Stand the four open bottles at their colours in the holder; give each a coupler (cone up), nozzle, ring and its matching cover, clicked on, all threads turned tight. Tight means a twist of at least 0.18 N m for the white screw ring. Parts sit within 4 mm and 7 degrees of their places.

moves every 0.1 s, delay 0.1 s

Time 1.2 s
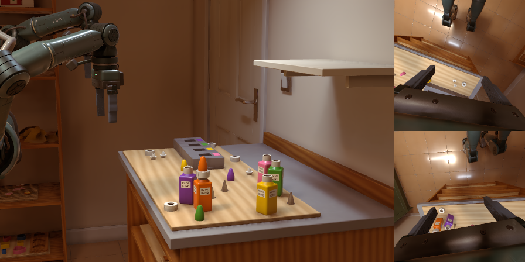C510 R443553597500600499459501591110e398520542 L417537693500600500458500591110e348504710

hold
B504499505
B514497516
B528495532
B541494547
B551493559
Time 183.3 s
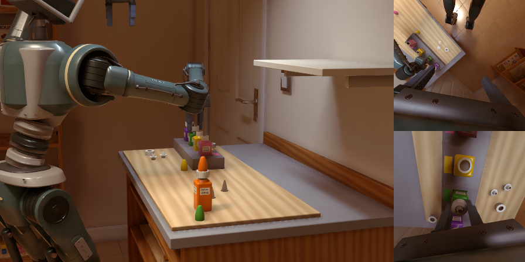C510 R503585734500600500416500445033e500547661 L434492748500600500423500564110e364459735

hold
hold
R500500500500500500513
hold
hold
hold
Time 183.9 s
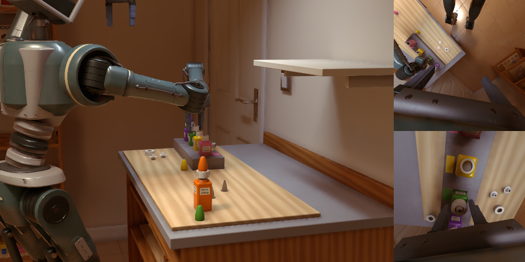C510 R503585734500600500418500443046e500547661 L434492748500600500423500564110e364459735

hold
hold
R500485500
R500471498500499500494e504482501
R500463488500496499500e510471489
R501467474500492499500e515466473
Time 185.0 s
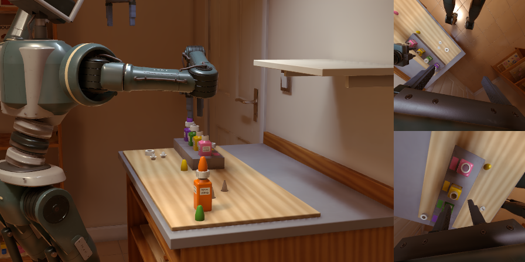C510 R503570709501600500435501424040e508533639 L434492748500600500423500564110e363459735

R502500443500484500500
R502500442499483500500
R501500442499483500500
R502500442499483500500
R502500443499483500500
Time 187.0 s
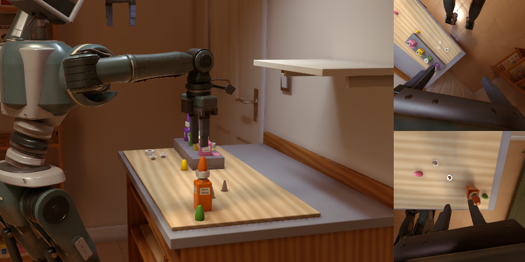C510 R504570587500600501550501413040e438521555 L434492748500600500423500564110e364459735

R501506446499484500500
R501523455499487500500
R501540466499490500500
R501549474499492500500e496517499
R500549479499493500500e499519500 Le500500500
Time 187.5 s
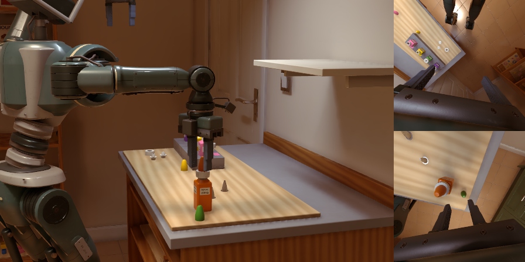C510 R504583563500600501569501428040e431525554 L434492748500600500423500564110e364459735

R500541487e499514500
R500530494499498499500e500509500
R500516498e501506500 Le500500500
hold
R500500500500500500500
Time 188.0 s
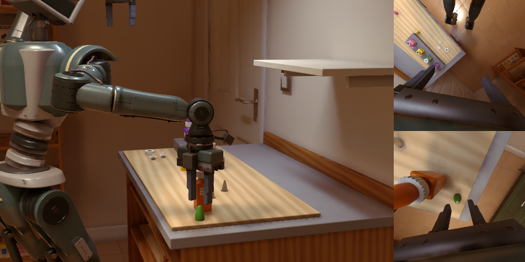C510 R504599558500600500573500432040e431532554 L434492748500600500423500564110e364460735

R500500500
hold
hold
hold
R500510503
R500519505
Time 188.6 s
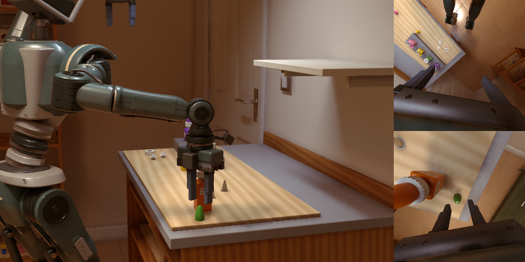C510 R504599558500600500573500432040e431531554 L434492748500600500423500564110e364459735

R501520504
R500515501500500500476
R500509500e502499500
R500504500e503498500
Re501499500
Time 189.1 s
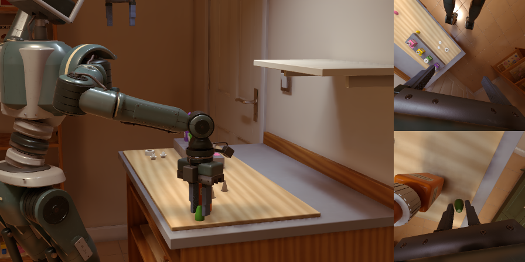C510 R504607560500600500573500432022e432533554 L434492748500600500423500564110e364459735

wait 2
R500501500501500500494
hold
R500501500500500500500
hold
R500498500
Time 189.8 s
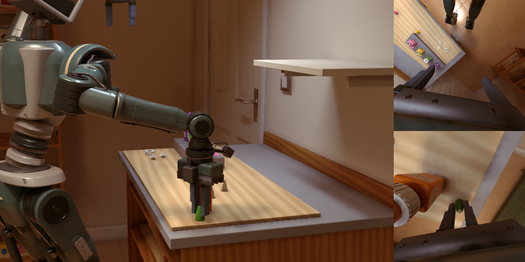C510 R504607560500600500573500432021e432533554 L434492748500600500423500564110e364459735

R500487501
R500473503
R500459507
R500452512e496485500
R500448515e497487500
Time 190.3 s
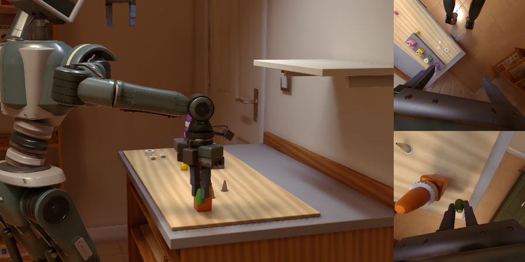C510 R505594562500600500573500432021e431528554 L434492748500600500423500564110e364459735

R500448517 Le500501500
R499450520e503484501
R499454525
R500466536
R499482546
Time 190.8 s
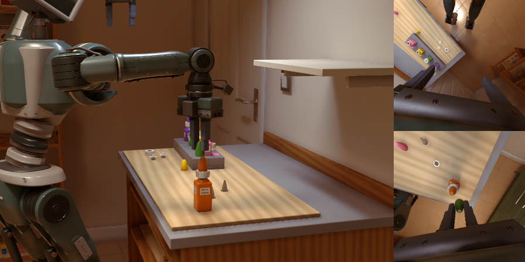C510 R504568573500600500573500432021e432520554 L434492748500600500423500564110e363458735

R499492553
R499498555501500500500
R499500555e530501505
R499500555
R499500555501500501500
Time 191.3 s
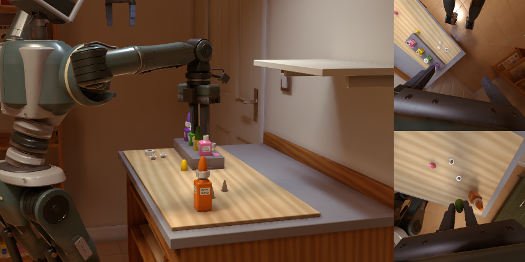C510 R504564601500600500573499432021e443517556 L434492748500600500423500564110e363459735

R499500555
R498500555501500500500
R498500555
R498500555501500500500e549510525
R498500555e551515531
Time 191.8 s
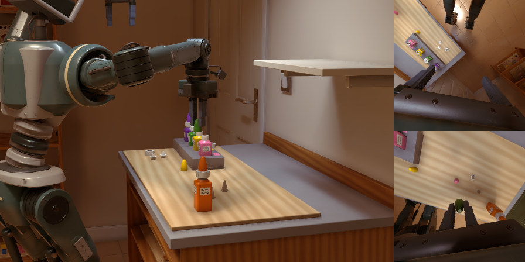C510 R504564629500600499573500432021e466517563 L434492748500600500423500564110e364459735

R499499555e550517536
R499499555501500500500
R499500554
R498500554
R498499555501501500500
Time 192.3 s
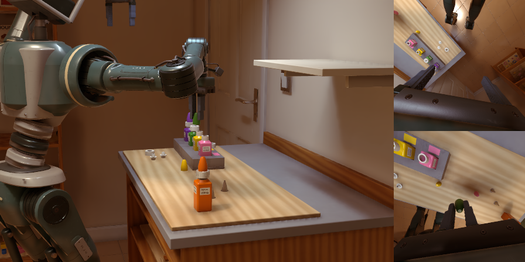C510 R504563658500600500573500432021e492527584 L434492748500600500423500564110e364459735

R498499555e528515558
R499499555e522512558
R499499555e517504556
R498500554e511494551 Le499498501
R498499554500499500500e508484548
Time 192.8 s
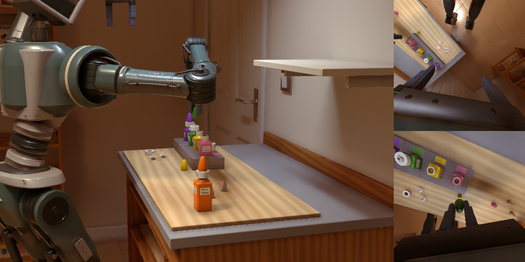C510 R503563688500600500573500431021e506534615 L434492748500600500423500564110e364460735

R498499554e504483548
R499500554501500500500
R499500555e496491550 Le499498499
R499502554e492488550
R499504553 Le500500500
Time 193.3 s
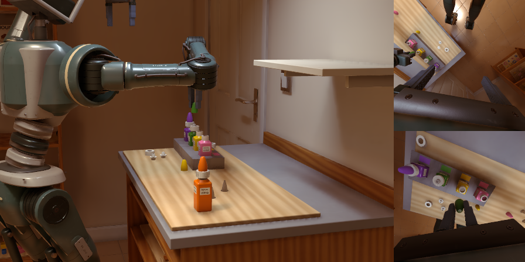C510 R503562717500600500573500432021e508527642 L434492748500600500423500564110e364459735

R499509547
R499517532
R500522514
R501515503
hold
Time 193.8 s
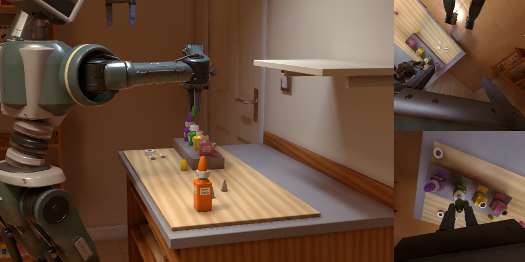C510 R503568734500600500573500432021e503526660 L434492749500600500423500564110e364459735

R500501500
hold
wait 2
R500504501500500500490
R500509501
R500514501
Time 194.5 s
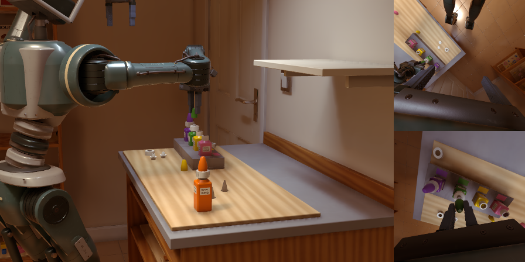C510 R503570734500600501573500432020e503527660 L434492748500600500423500564110e364459735

R500516500
R500515500
R500512500
R500510500
R499513499499500500491
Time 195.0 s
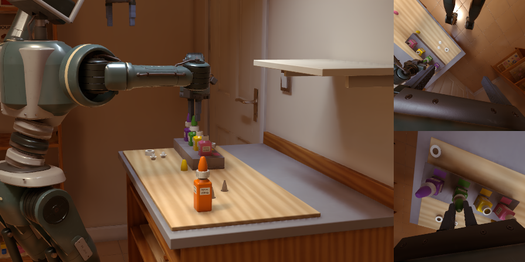C510 R503577734500600501573500432019e503530660 L434492748500600500423500564110e364459735

R500517499499500501491
R500520499499499501491
R499521499
hold
hold
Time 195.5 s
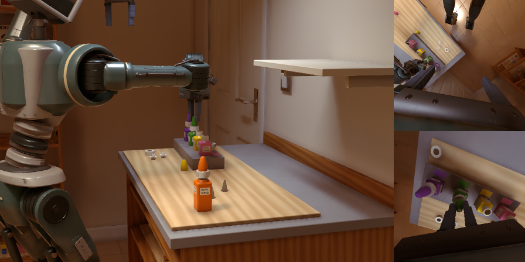C510 R503577734501600502573501432019e503531659 L433492748500600500423500564110e364459735

R499513499
R499505499
R499498500
R499492500
R500491500
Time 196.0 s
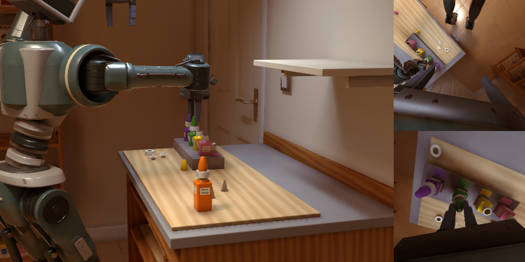C510 R503577734500600501573500432019e503530660 L434492749500600500423500564110e364459735

hold
R500499500
hold
hold
hold
R500504500
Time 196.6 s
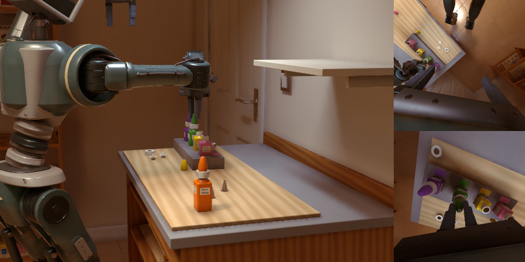C510 R503575734500600501573500432019e503529660 L434492748500600500423500564110e364459735

R500508500500500500515
R500507500
hold
hold
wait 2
L504508500502502496460e492501507
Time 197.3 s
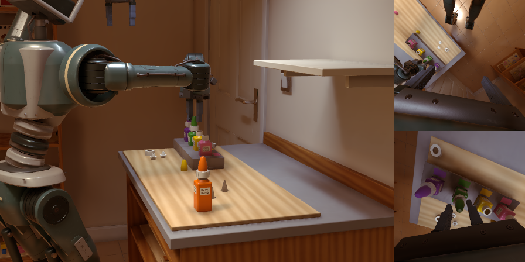C510 R503577734500600501573500432034e503530660 L434492748500600500423500564110e364459735

L508518500504504492460e484502514
L511526500505507488460e479505521
L513530501506508486460e478509526
L514532500507508485463e479511526
L515532499507508484500e480509520
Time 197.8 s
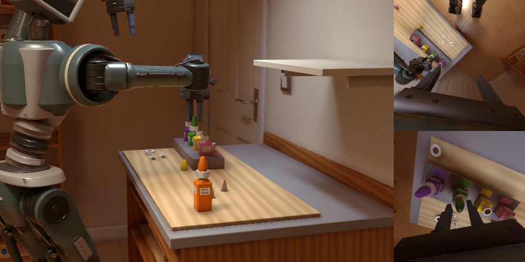C510 R503577734500600501573500432034e503530660 L438503748516599506430507571080e356461743

L515531499507509484500e482507514
L514531499506509484500
L514531500506509485500e488511516
R500500500 L515531500507508484500e492512516
L515530499507508484500e495508511
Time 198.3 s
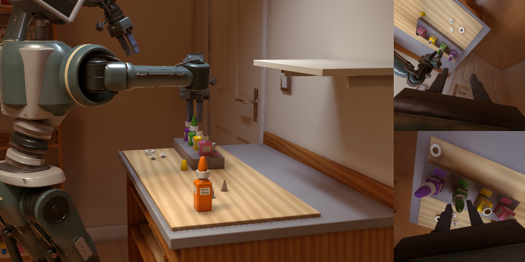C510 R503577734500600501573500432034e503531660 L446520748544589513446515582052e348466752

L514531498507508484500e498508511
L515530499507508484500e502509511
R500501500 L515529499507508485500e506507507
R500501500500497500500 L513527498506508486500e509509509
R500501499500494500500 L511526497506508487500e509524523
